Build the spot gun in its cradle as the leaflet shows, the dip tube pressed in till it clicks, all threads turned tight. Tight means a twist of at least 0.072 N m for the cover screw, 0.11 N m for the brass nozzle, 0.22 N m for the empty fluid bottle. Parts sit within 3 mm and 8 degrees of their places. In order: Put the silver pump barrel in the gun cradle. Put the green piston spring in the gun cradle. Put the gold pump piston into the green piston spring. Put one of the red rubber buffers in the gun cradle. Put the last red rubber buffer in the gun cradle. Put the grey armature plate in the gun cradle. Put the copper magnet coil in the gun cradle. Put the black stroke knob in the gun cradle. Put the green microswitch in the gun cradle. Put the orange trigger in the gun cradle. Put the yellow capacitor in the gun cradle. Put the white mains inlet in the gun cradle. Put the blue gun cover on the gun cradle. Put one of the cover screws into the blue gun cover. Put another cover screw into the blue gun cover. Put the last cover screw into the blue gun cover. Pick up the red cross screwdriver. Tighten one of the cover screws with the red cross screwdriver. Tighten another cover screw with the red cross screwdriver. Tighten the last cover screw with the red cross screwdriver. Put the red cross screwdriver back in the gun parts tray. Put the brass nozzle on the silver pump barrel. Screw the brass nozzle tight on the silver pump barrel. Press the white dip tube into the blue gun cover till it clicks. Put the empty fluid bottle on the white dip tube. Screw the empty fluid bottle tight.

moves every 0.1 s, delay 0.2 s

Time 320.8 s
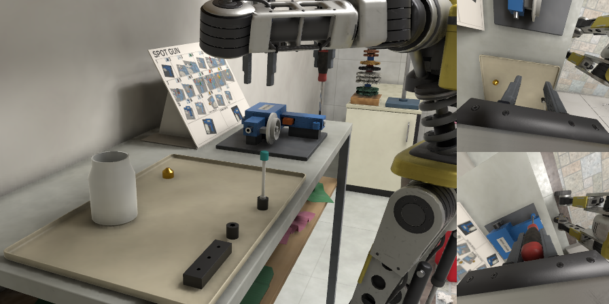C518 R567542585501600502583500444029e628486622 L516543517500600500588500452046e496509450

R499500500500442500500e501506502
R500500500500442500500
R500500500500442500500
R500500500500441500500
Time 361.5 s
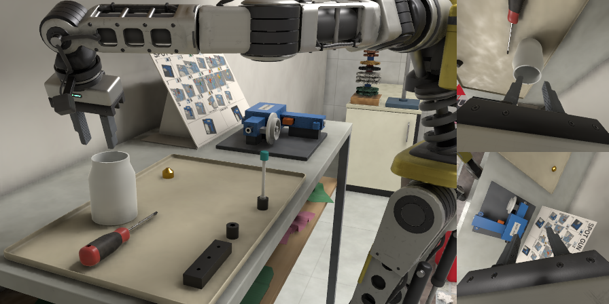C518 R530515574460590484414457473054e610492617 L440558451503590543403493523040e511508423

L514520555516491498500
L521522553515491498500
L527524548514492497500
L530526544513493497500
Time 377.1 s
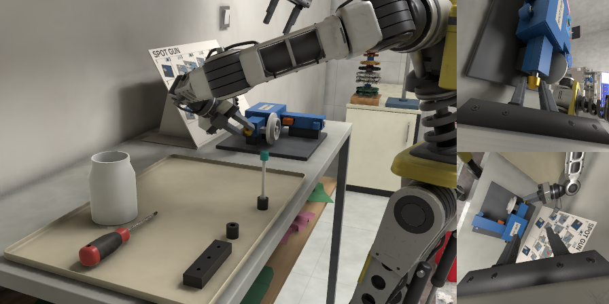C518 R530515574460590484414457473054e611491617 L513582553577557529564429472025e498531473

L496503500517500542500e500478468
L496502500514500533500e502487478
L497501500512501527500
L497501500511501526500
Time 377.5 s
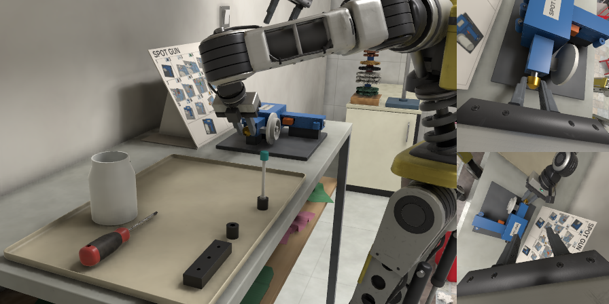C518 R531515574460590484414457473054e611491617 L512583553525582551592497460025e497522456

L497501501511500526500
L497500501510500525510
L498500501507501517509
L498500500
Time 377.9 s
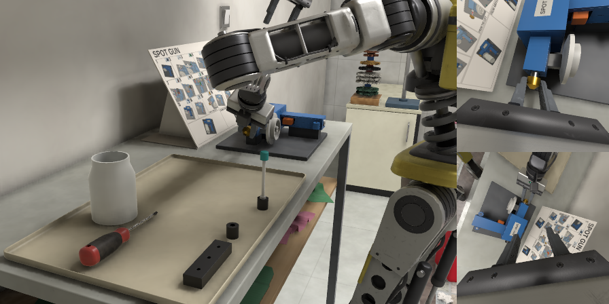C518 R531515574460590484414457473054e611491617 L512582553493575566584540463025e498522450

L500500500
hold
L501501500497500492500
L501502499492500482500
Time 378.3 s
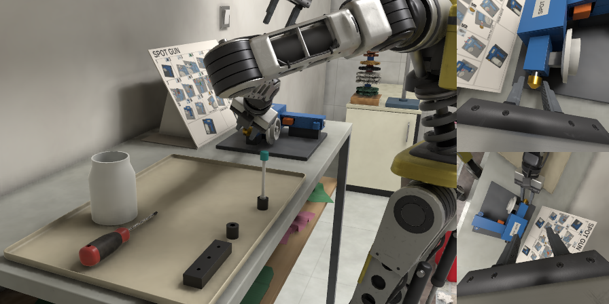C518 R530515574460590484414457473054e611491617 L511582554486571569579550465034e500525448

L501501499489500477500
L501500500489500475500
L502500500489500474500e497502511
L503500499489500473500e500514512
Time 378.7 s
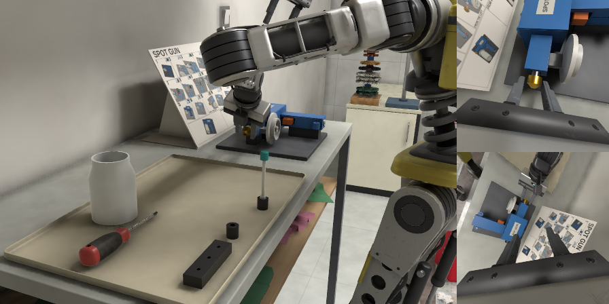C518 R530515574460590484414457473054e611491617 L511583553502579561588528461034e498521451

L504501499486500466500e501522520
L503500499482500458500e501524532
L504498499482500456500
L504497500483500459500
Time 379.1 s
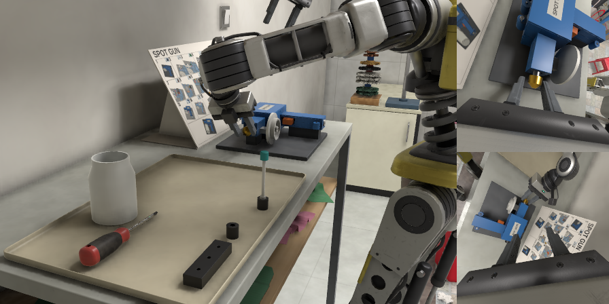C518 R530515574460590485414457473054e611491616 L512583553544579543588471461034e497525457

L503497499484500462500
L501498499486500468500
L500499499489500476466
L500500499494499487500
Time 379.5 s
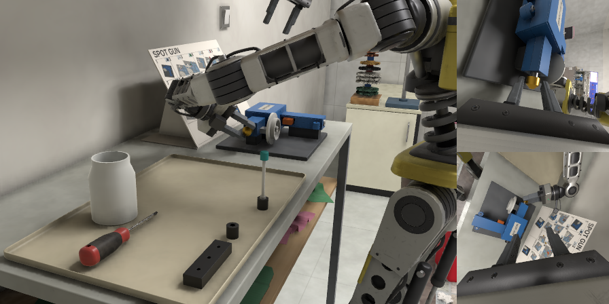C518 R530515574460590485414457473054e611491616 L513582553584547525553419476034e499535476

hold
hold
L499501500500500503500
L499501500504500512500
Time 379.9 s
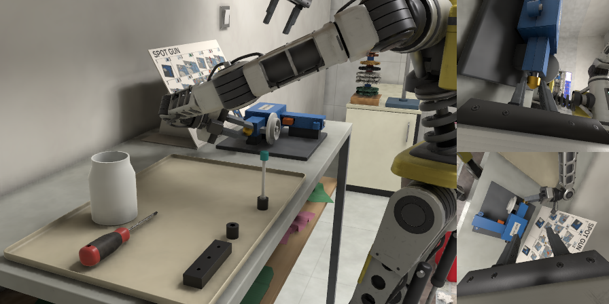C518 R530515574460590484414457473054e611491616 L513581553591534523538409482025e502539485

L499502500509500522500e489485470
L498503500513500531500
L497503500515500537500
L497503500516500541500
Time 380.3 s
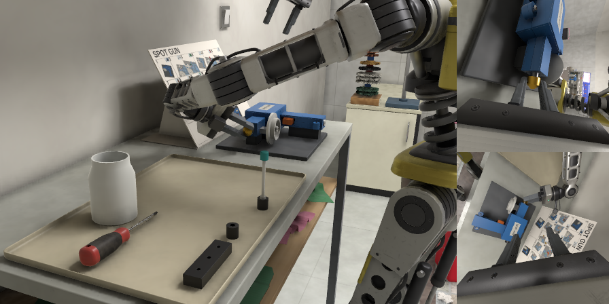C518 R530515574460590484414457473054e611491617 L513582553581552527558423474025e500535478

L496504500518500544500
L495503501518500542500e500480465
L496502500515500535500
L496502500513500529500
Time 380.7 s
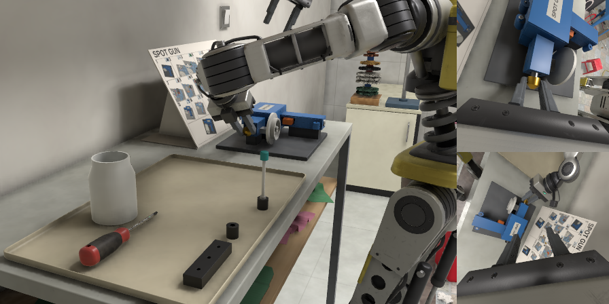C518 R531515574460590484414457473054e611491617 L512582553538581546590480461025e497527459

L497501500512500527500
L497501500511501526500
L497501501510501525500
L498500501507500517500
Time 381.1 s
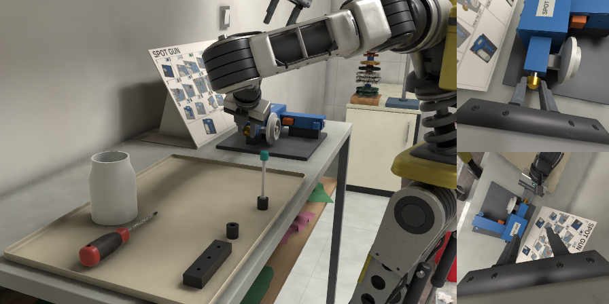C518 R531515574460590484414457473054e611491616 L512582553501578562588530462025e499524450

L498500500503500507500
hold
hold
L498500500500500500510
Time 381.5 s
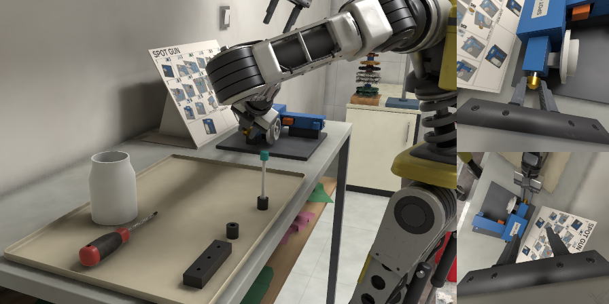C518 R530515574460590484414457473054e611491616 L511582554486571569579550465025e501528447

L498500500500500500509
R500500500
L501501500496500493500
L501502500492500482500
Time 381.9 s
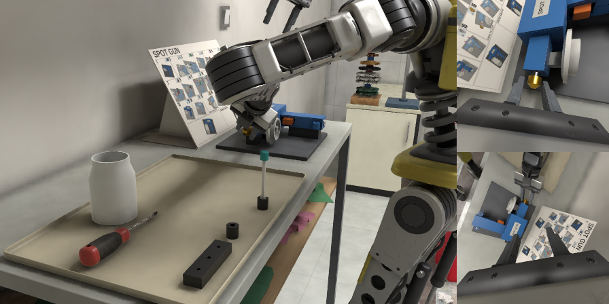C518 R530515574460590484414457473054e610491616 L511582554486571569579550465034e501528447

L501501500490500476500
L502500499489500474500
L503500499488500473500e497502513
L502500500487500471500e500515515
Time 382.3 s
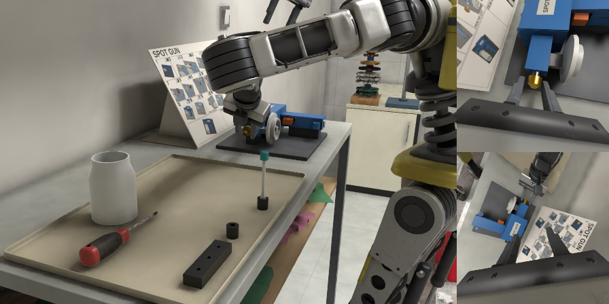C518 R530515574460590484414457473054e611491616 L511583553506580560589522461034e499524450

L503501499485500464500e502525524
L504500499482500456500
L505498499482500456500
L503496500483500459500
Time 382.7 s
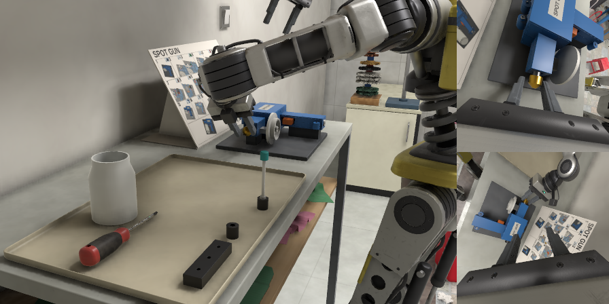C518 R530515574460590485414457473054e611491616 L512583553547578541587468462034e498529458

L502497499484500463500
L501498499487500469500
L500500499490499478466
L500500499495500490500
